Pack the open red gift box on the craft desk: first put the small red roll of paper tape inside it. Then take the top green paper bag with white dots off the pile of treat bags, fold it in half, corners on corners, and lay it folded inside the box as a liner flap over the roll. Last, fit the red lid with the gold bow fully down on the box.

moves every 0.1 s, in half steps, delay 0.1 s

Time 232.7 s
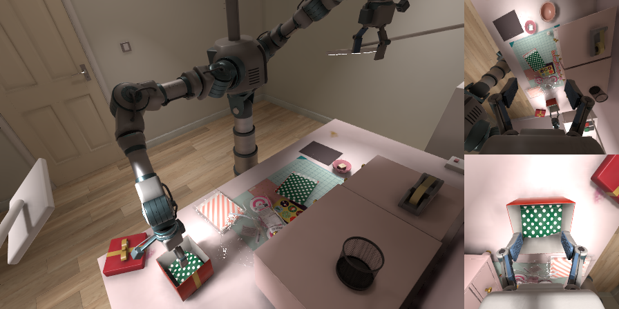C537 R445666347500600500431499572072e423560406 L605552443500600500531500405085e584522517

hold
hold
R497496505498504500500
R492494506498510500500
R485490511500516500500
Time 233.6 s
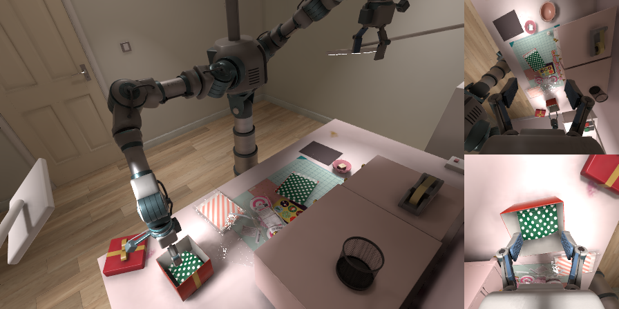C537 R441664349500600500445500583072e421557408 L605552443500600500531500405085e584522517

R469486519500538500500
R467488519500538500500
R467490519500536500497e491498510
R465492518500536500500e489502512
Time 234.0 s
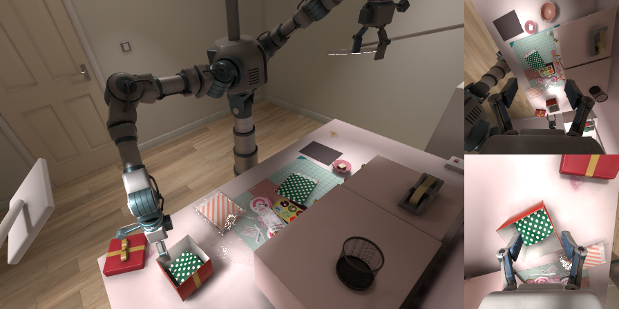C537 R434662352500600500470500595072e419554411 L605552443500600500531500405085e584522517

R465496516498536500497
R463498516498536500500
R463500518500536500497
R461500517500538500500
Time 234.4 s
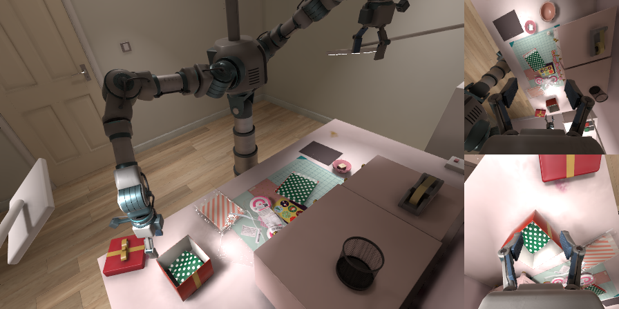C537 R427662355500600500497500600068e417552415 L605552443500600500531500405085e584523517

R459502517500538500500
R457504516500536502500
R459504517500536502495
R459504517500536500500
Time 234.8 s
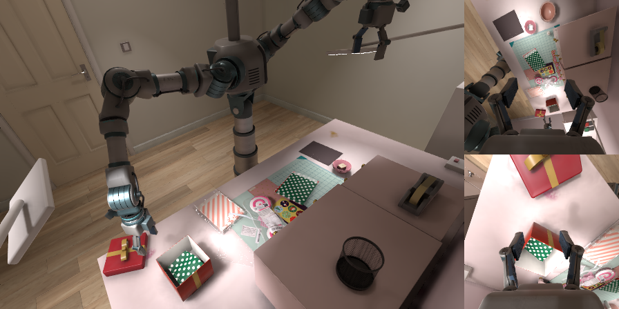C537 R418663358500600500525500597065e416551416 L605552443500600500531500405085e584523517

R457506516500536500497
R459506517498536500500
R459504515498536500500
R459504515500536502500
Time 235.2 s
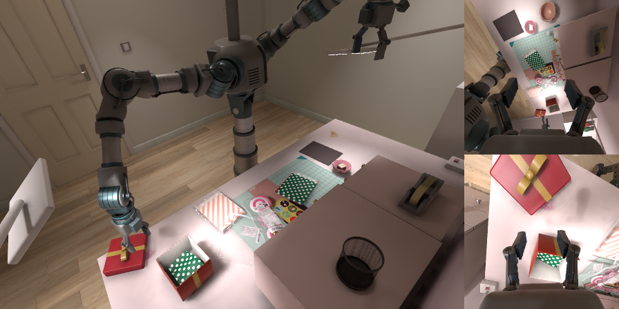C537 R409665361500600500550500586058e414552417 L605552443500600500531500405085e584523517

R459504517500536502495
R458504519500536500500
R459504517500538500497
R459506517500538500500e493520504
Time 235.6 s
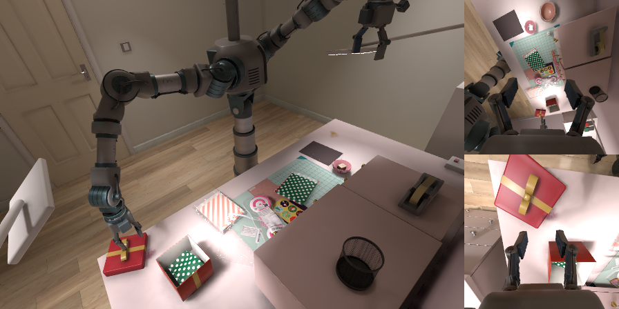C537 R400667364500600500572500570053e413553418 L605552443500600500531500405085e584523517

R459506517500536502500
R459504517500536502500
R461504515498536500496
R466504514498532500500
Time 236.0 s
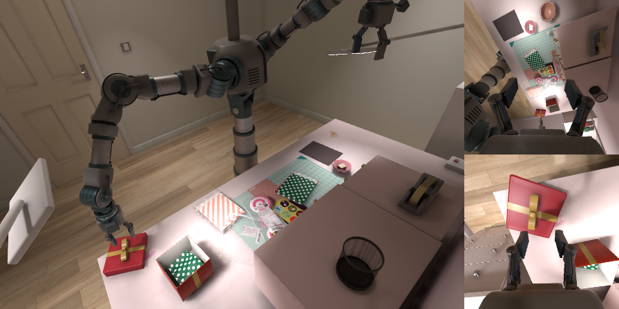C537 R391669367500600501588500547050e412556420 L605552443500600500531500405085e584523517

R470502513500526500500
R479500511500518502500
R486498507500512502500
hold
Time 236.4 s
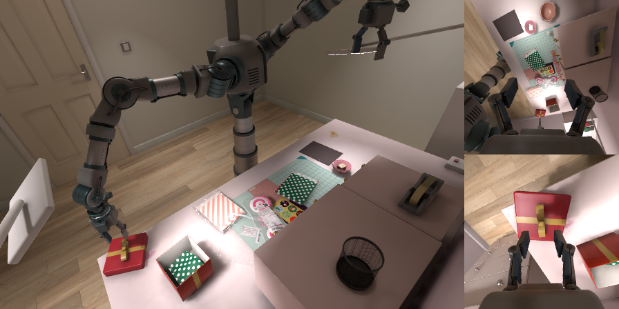C537 R385671369500600500596500528046e411558420 L605552443500600500531500405085e584523517

hold
R501496504500500500500
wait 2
R500496502
R500502502
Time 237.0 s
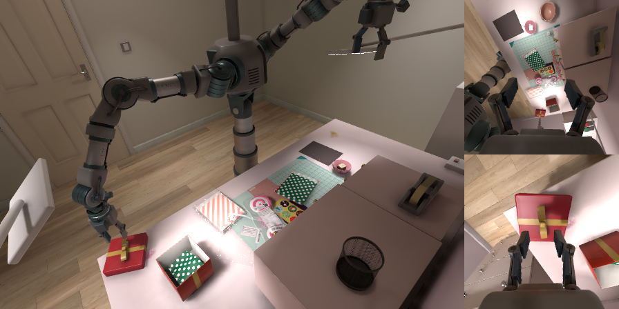C537 R384671370500600500597500526046e411558420 L605552443500600500531500405085e584523517

R501512502
R501528502
R504548501
R504556499e496566501
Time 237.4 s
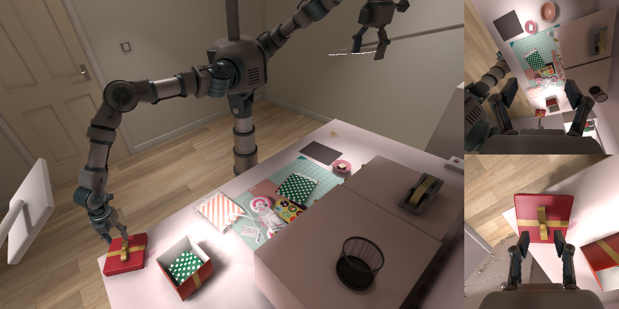C537 R384674369500600500597500526046e411561419 L605552443500600500531500405085e584523517

R504554499498498500500e479582526 Le492504490
R501544504e477582538
R499532506e488566526
R501516504e498540510
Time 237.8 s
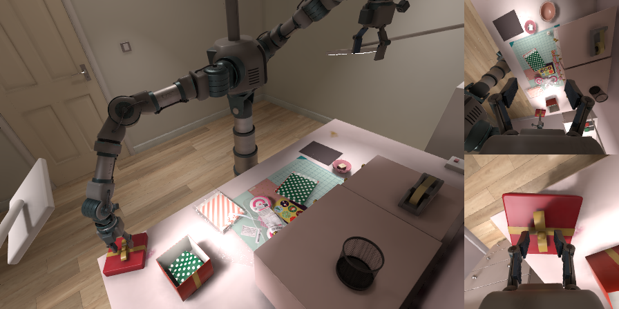C537 R385686369501600500596499527046e407576424 L605552443500600500531500405085e584522517

Re501520502
R501496502
R499496504
hold
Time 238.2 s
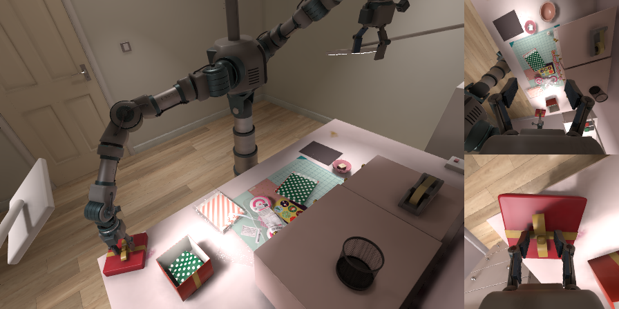C537 R385689369500600500596500526046e407580426 L605552443500600500531500405085e584522517

R501496504500502500460
R501496504500502500460
R501496502500500500460
R501496502500500500467
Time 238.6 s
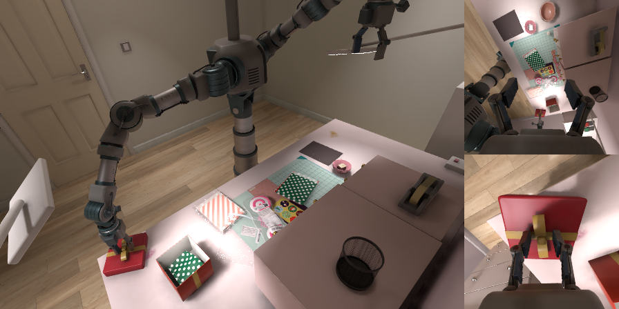C537 R385689369500600500597500526033e407580426 L605552443500600500531500405085e584522517

hold
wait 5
R501494504
hold
hold
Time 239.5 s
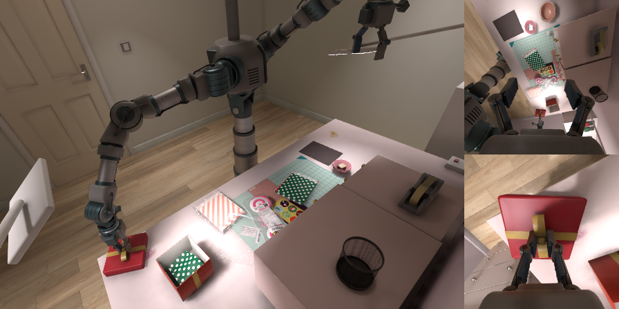C537 R385689369500600500597500526017e407580426 L605552443500600500531500405085e584522517

hold
R501488502
R501476502e496496507
R499456504e490484518
R501438504500498500500
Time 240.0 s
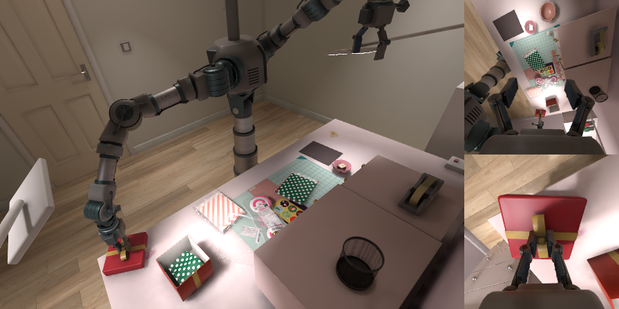C537 R385687369500600500597500526017e406579426 L605552443500600500531500405085e584522517

R513424499500490500500
R528418494500482498500
R539432491500474498500
R546450486500468498500
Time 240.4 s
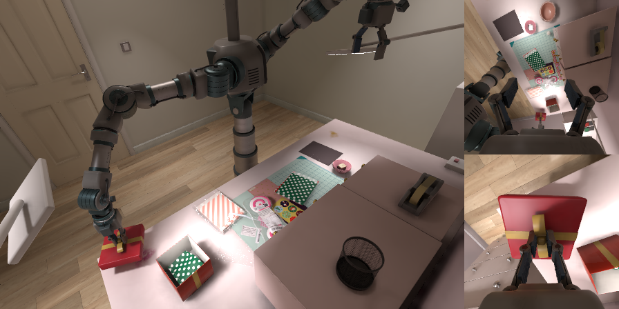C537 R388672368500600500595500532017e404567430 L605552443500600500531500405085e584523517

R549462485500466500500
R549468485500466500500
R548470487500466498500
R548470489500468498500
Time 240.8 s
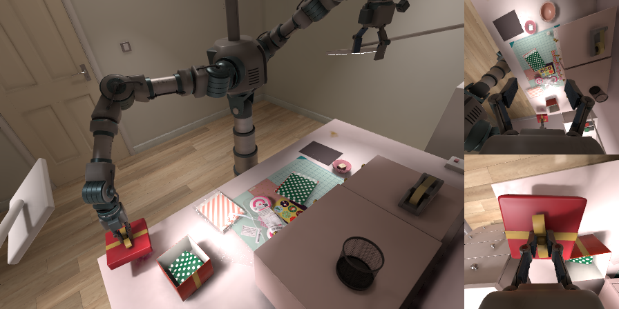C537 R398664365499600500584501554017e405560429 L605552443500600500531500405085e583523517

R542472489500472500500
R533476491500478500500
R524484495500484498500
R515490499500490498500
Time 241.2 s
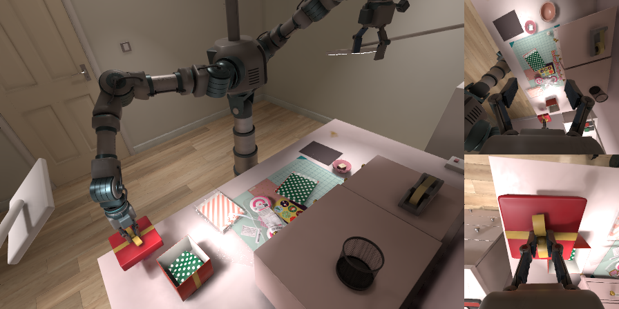C537 R407658362500600500571500571017e407556428 L605552443500600500531500405085e583523517

hold
R501494502
hold
hold
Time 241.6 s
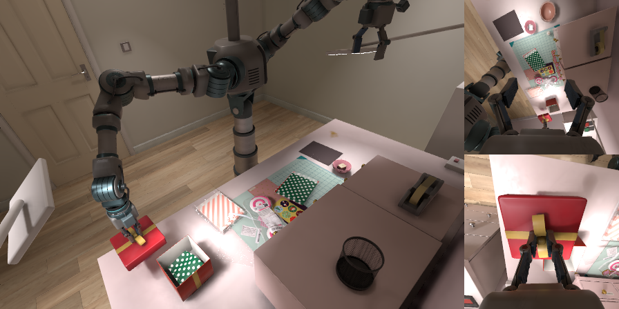C537 R409657361500600500567500574017e407556428 L605552443500600500531500405085e583523517

R508498500500500502500
R523498497
R546498490499500504500
R565498485499500506500
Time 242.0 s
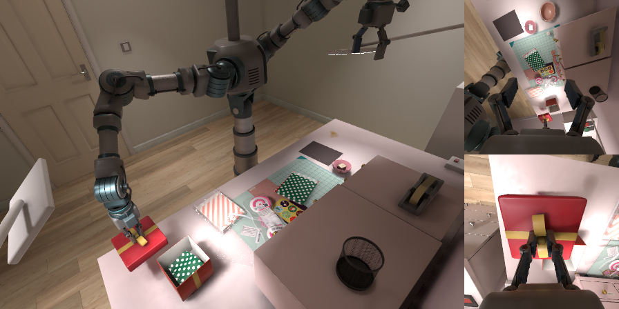C537 R411657360500600500567500574017e408555426 L605552443500600500531500405085e583523517

R586498477501500506500e532502450
R597500474501500506500e535510447
R601500473500500508500e540514444
R598500476498500508500e542518444
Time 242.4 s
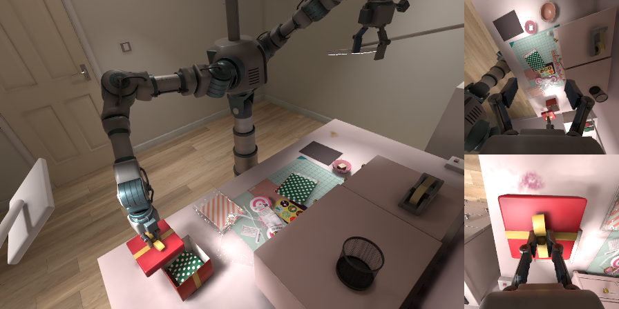C537 R428658355495600500567503574017e414554418 L605552443500600500531500405085e583522517

R591504479499500506500e541522450
R576508481499500506500e537528455
R545518490
R517526498
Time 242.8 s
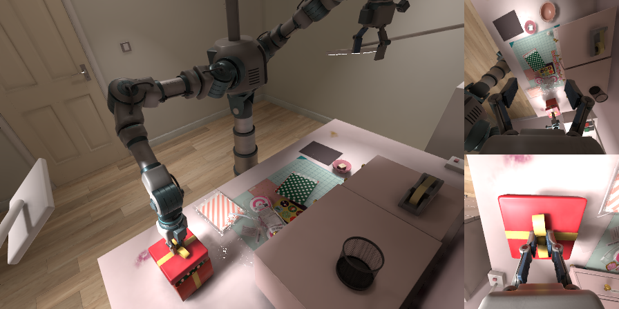C537 R448659350489599500567507574017e422558408 L605552443500600500531500405085e583523517

R495520503
R485508505
R483500504500500498500
R485500503499500494500
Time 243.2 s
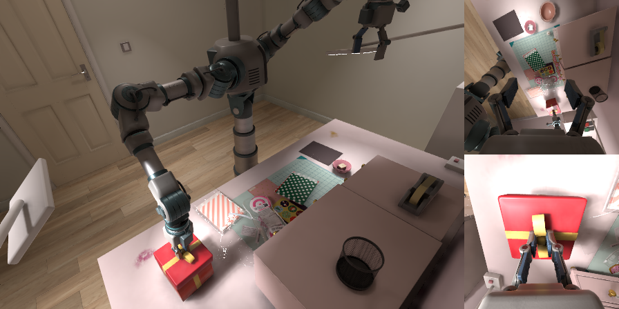C537 R449664349488599500567508574017e424560405 L605552443500600500531500405085e584522517

R487502503499500487500
R489506504500500484500
R493510504499500487500
R497512503499500494500
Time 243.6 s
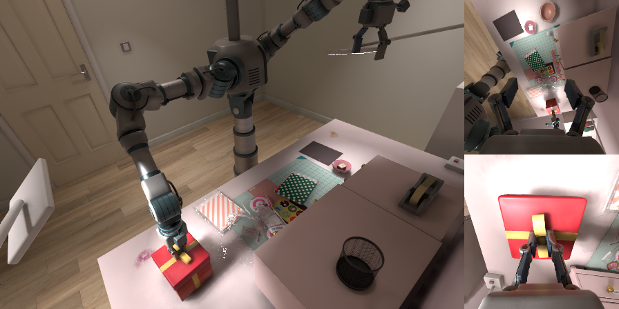C537 R446666349497600500567502574017e422560407 L605552443500600500531500405085e584522517

R501512502
R501512502
R499506504
R499500504499500498500
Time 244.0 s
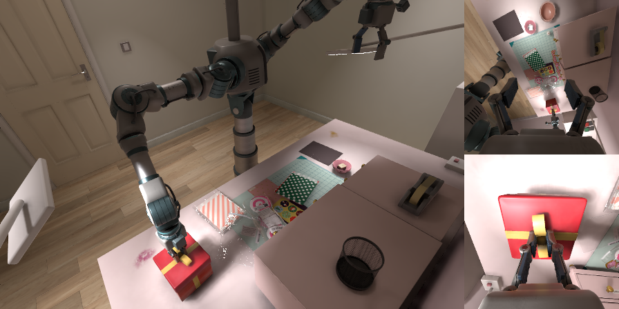C537 R446669349499600500567500574017e423561406 L605552443500600500531500405085e584522517

hold
hold
R500502502
R501506502
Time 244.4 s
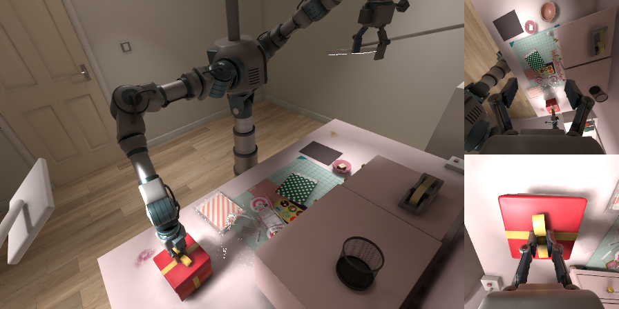C537 R446670349500600500567500574017e422562406 L605552443500600500531500405085e584522517

R501512504
R499516504
R499520504
R499524504
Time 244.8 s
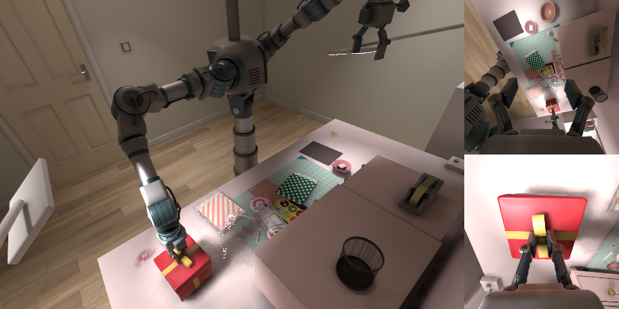C537 R446671349501600499567500574017e423562405 L605552443500600500531500405085e583522517

R499530504
R500538502
R500544502
R500546502
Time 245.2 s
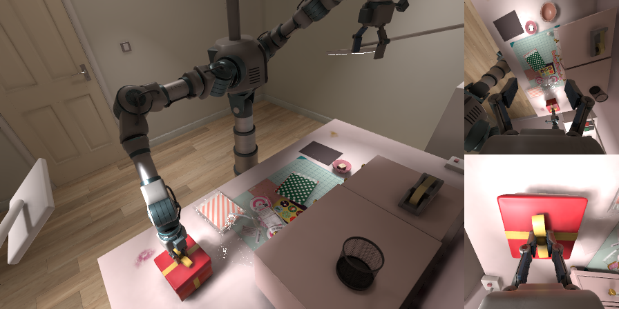C537 R446672350501600498568501574017e424563405 L605552445500600500531500405085e583523517

R500548502
R496506493502500500500
R496508491
hold
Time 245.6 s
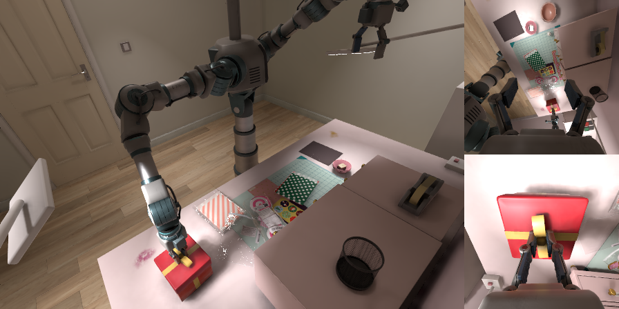C537 R446672350501600497568502573017e424563405 L605552445500600500531500405085e583523516

R498510500500500500500
hold
R497508503
R499506504
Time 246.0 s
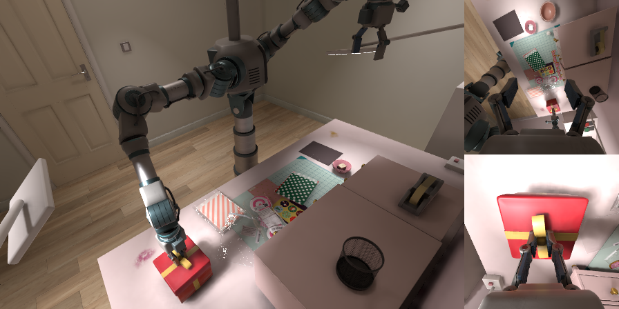C537 R446672348501600497568501573017e424563404 L605552444500600500531500405085e583523516

R499504504 L498498501
R499502504
hold
R499500504
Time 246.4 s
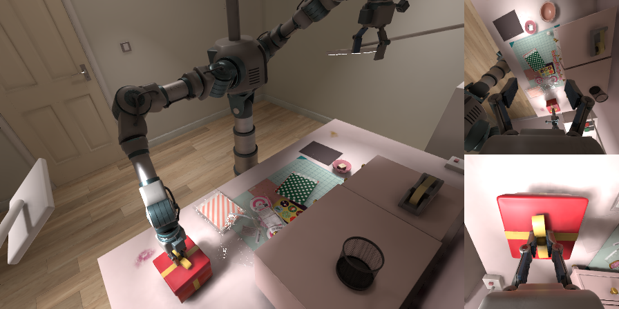C537 R446672348501600497568501573017e424562405 L605552443500600500531500405085e583523516

R499498504
R499496504
R499496504
R499492506502500500500
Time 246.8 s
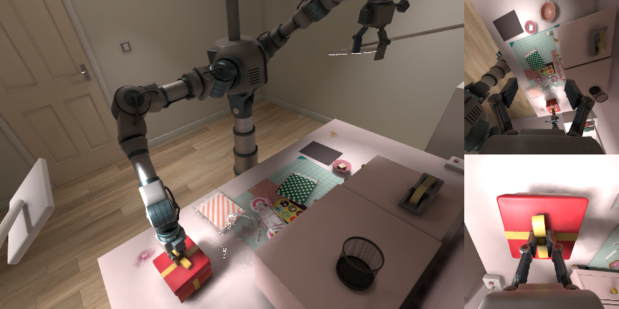C537 R446672348501600497568501573017e423562405 L605552443500600500531500405085e583523517

R500488508504498501500
R500486508504498501500
R500484510504500501500
R500486508
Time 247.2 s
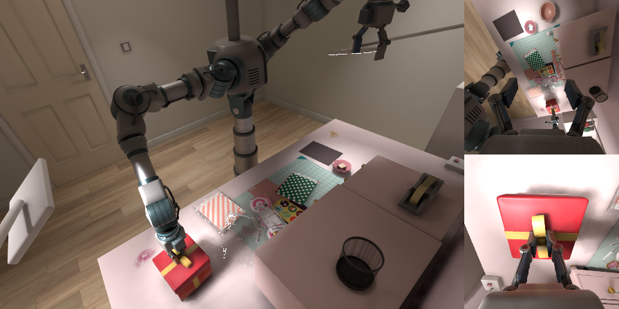C537 R446670349501600499567500574017e423562406 L605552443500600500531500405085e583523517

hold
hold
hold
R499504504
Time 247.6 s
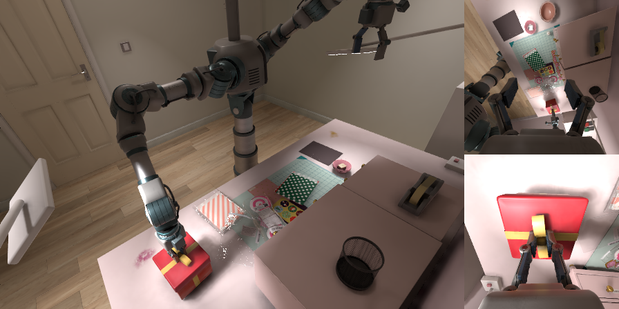C537 R446669349501600500567499574017e423561406 L605552443500600500531500405085e584522517

R499512504
R501514504
R501512504
R499510504
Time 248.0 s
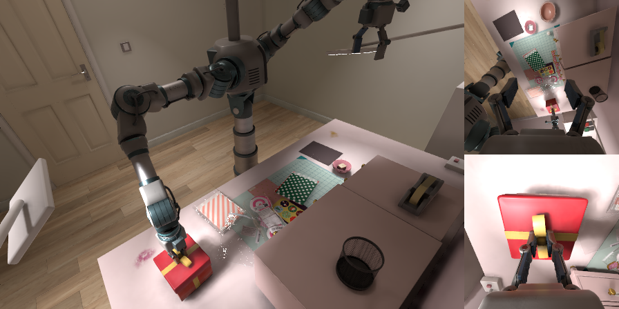C537 R446672350500600499568500574017e423562405 L605552443500600500531500405085e584522517

R500506502502498500500
hold
hold
R500502502
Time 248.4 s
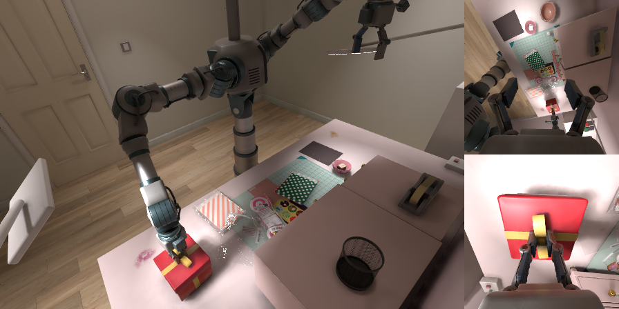C537 R446672350500600500567500574017e424562405 L605552444500600500531500405085e583523517

R500498502502500500528
hold
hold
hold
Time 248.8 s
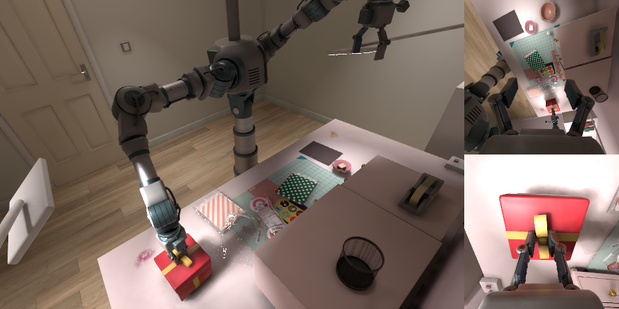C537 R446672349500600500567500574032e424562405 L605552443500600500531500405085e583523517

hold
hold
R501494504
R501486504
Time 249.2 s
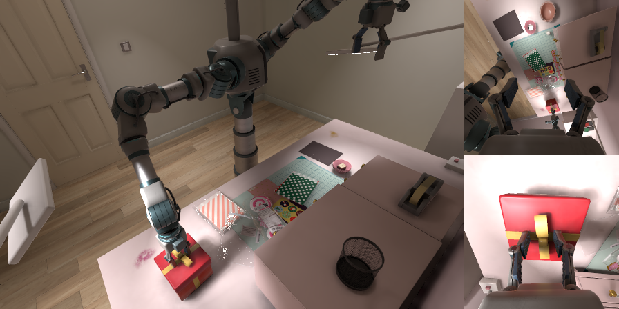C537 R446672349500600500567500574045e424562405 L605552443500600500531500405085e583523517

R499474504
R499450504
R501428506e477480525
R500410518
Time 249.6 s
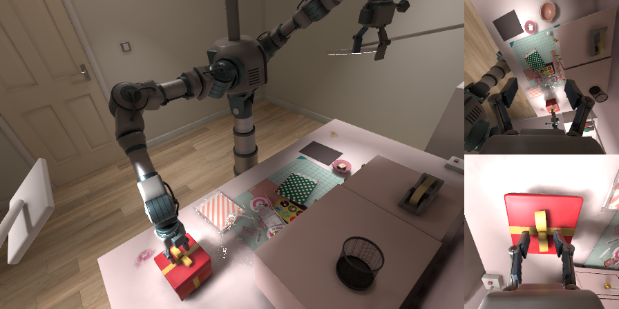C537 R446665349500600500567500574045e422559407 L605552443500600500531500405085e584522517

R502406535
R501416546
R503430546
R502450535
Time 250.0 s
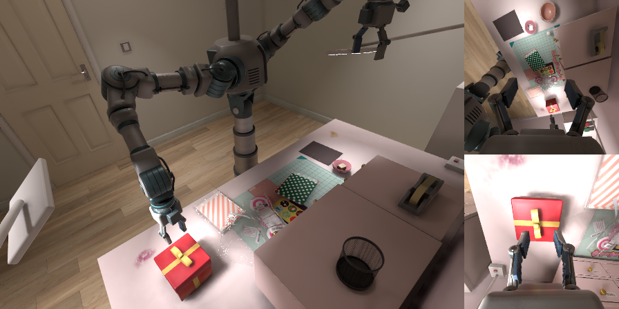C537 R446647357500600500567500574045e415550417 L605552443500600500531500405085e584522517

R501470523
R499486512
hold
hold
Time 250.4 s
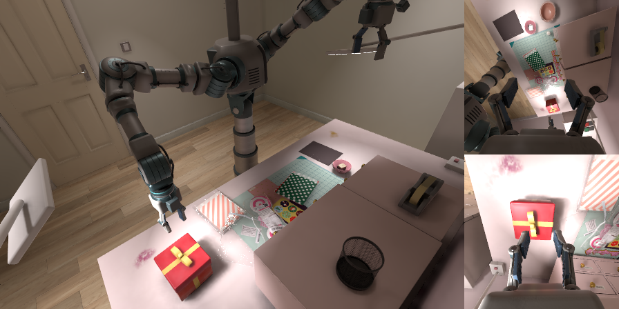C537 R446641360500600500567500574045e413546422 L605552443500600500531500405085e584522517

hold
hold
hold
hold
